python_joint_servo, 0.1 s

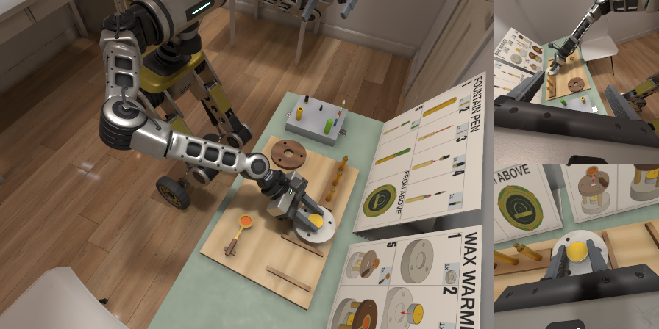R joints 90 46 -113 82 -143 25 69, 669 -259 52, 81 14 -56, 17 -99 0, 37. L joints 58 37 -14 104 -71 90 -54, 429 122 322, 8 -91 -41, -89 12 -43, 110. Torso joints 313. Camera 715 -628 747, -33 48 -82, 81 58 2
right.servo_j([1.573, 0.803, -1.972, 1.424, -2.494, 0.434, 1.196])
right.gripper.move(0.037)
left.servo_j([1.012, 0.646, -0.253, 1.812, -1.234, 1.566, -0.941])
left.gripper.move(0.110)
torso.move(0.313)

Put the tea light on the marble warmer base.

right.servo_j([1.575, 0.802, -1.978, 1.424, -2.489, 0.437, 1.190])
right.gripper.move(0.048)
left.servo_j([1.013, 0.646, -0.254, 1.811, -1.235, 1.566, -0.940])
